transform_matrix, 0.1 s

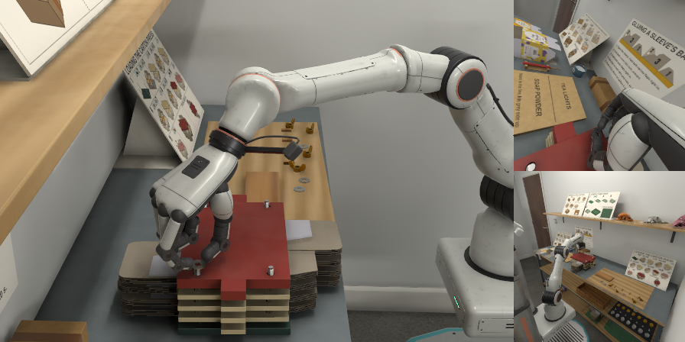R 720 389 130, 3 4 -100, 75 66 5, 8, tips 24 43 155, 26 84 157, 9 62 96, -14 59 85, -30 57 78. Base. Camera 622 1372 759, 0 -91 -42, -100 0 1
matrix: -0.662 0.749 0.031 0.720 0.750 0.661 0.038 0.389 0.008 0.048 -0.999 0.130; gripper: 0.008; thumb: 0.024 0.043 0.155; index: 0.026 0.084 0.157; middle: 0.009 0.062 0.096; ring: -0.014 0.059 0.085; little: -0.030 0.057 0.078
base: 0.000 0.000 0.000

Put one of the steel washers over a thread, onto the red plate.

matrix: -0.662 0.749 0.030 0.721 0.750 0.661 0.039 0.389 0.009 0.048 -0.999 0.126; gripper: 0.000; thumb: 0.024 0.047 0.153; index: 0.026 0.080 0.156; little: -0.030 0.057 0.077
